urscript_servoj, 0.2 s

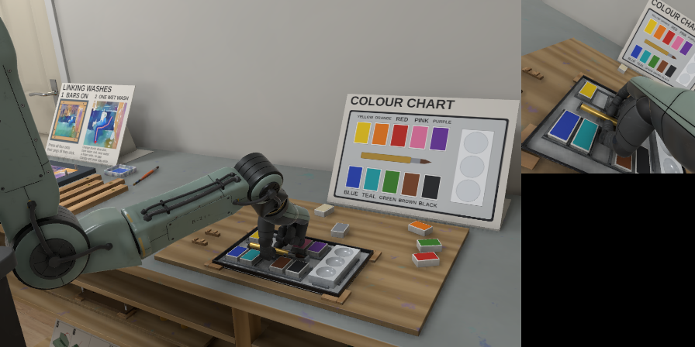R joints 47 -1 99 24 -69 -24, 473 -266 837, 7 16 -98, 92 -38 0, 2, tips 22 40 128, 25 68 131, 8 54 75, -13 52 68. Torso joints 738. Camera -428 -471 1348, 91 23 -33, 21 -97 -8
servoj([0.8184, -0.0131, 1.7361, 0.4158, -1.1963, -0.4151])
rq_move(251)
set_thumb([0.022, 0.040, 0.128])
set_index([0.025, 0.068, 0.131])
set_middle([0.008, 0.054, 0.075])
set_ring([-0.013, 0.052, 0.068])
set_torso([0.738])

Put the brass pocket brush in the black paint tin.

servoj([0.8183, -0.0132, 1.7353, 0.4161, -1.1951, -0.4155])
rq_move(240)
set_thumb([0.022, 0.036, 0.128])
set_index([0.024, 0.072, 0.130])
